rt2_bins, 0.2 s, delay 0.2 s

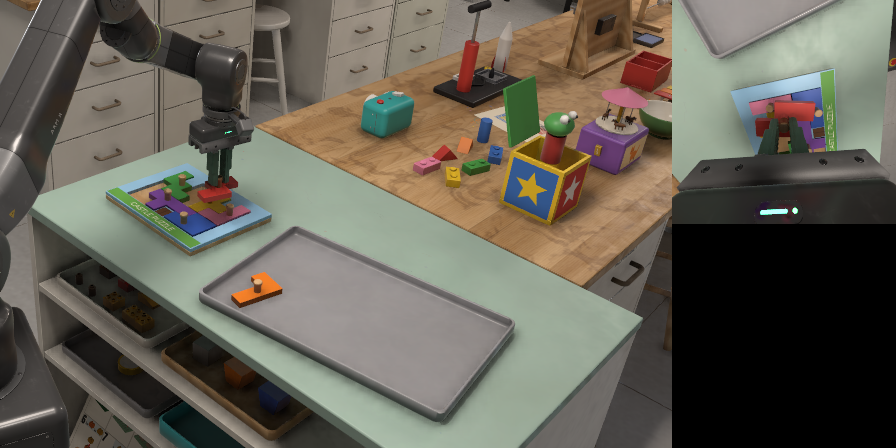R 593 356 114, 0 0 -100, -99 -17 0, 14. Base. Camera -29 -978 919, 48 71 -52, 86 -50 11

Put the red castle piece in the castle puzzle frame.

0 128 154 118 128 130 143 255 128 128 128
